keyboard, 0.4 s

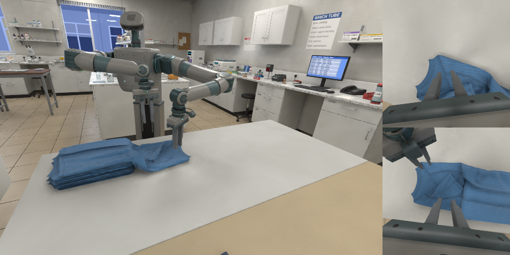R -219 359 943, 7 98 -16, -91 0 -42, 30. L -55 459 863, -2 100 4, -50 2 -87, 30. Base. Camera 555, 1 38 92, 100 -4 0

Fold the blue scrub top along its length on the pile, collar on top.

L> d9 f42 w3 k1 q7 l1
